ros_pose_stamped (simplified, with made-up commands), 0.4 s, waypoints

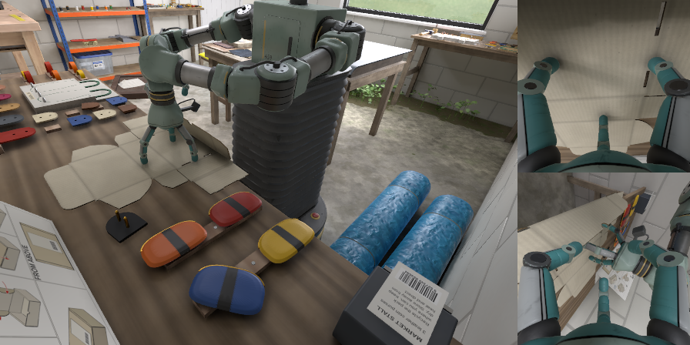R 477 -87 909, 27 85 -46, 36 35 87, 76, tips 0 -43 146, 41 24 146, -41 24 146. L 562 29 816, 0 0 -100, -44 90 0, 137, tips 0 76 146, 66 -38 147, -66 -39 146. Base. Camera 865 664 1242, -59 -55 -59, -71 70 6
right_pose: {position: {x: 0.4769, y: -0.0868, z: 0.9089}, orientation: {x: 0.231, y: 0.821, z: 0.522, w: 0.019}}
right_gripper: {position: 0.0763}
right_thumb: {thumb_x: 0.0000, thumb_y: -0.0434, thumb_z: 0.1463}
right_index: {index_x: 0.0412, index_y: 0.0237, index_z: 0.1462}
right_middle: {middle_x: -0.0412, middle_y: 0.0237, middle_z: 0.1462}
left_pose: {position: {x: 0.5616, y: 0.0287, z: 0.8156}, orientation: {x: 0.225, y: -0.974, z: 0.001, w: 0.001}}
left_gripper: {position: 0.1366}
left_thumb: {thumb_x: 0.0000, thumb_y: 0.0758, thumb_z: 0.1465}
left_index: {index_x: 0.0658, index_y: -0.0385, index_z: 0.1467}
left_middle: {middle_x: -0.0664, middle_y: -0.0390, middle_z: 0.1464}
base: {forward: 0.0000, left: 0.0000, turn_left: 0.000}

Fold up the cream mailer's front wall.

right_pose: {position: {x: 0.5254, y: -0.1332, z: 0.9197}, orientation: {x: 0.185, y: 0.816, z: 0.546, w: 0.036}}
right_gripper: {position: 0.0702}
right_thumb: {thumb_x: 0.0000, thumb_y: -0.0420, thumb_z: 0.1463}
right_index: {index_x: 0.0373, index_y: 0.0212, index_z: 0.1462}
right_middle: {middle_x: -0.0372, middle_y: 0.0212, middle_z: 0.1462}
left_pose: {position: {x: 0.5607, y: 0.0294, z: 0.7995}, orientation: {x: 0.224, y: -0.975, z: 0.000, w: 0.003}}
left_gripper: {position: 0.1338}
left_thumb: {thumb_x: 0.0000, thumb_y: 0.0729, thumb_z: 0.1475}
left_index: {index_x: 0.0658, index_y: -0.0395, index_z: 0.1471}
left_middle: {middle_x: -0.0644, middle_y: -0.0379, middle_z: 0.1472}
base: {forward: -0.0002, left: -0.0001, turn_left: 0.000}
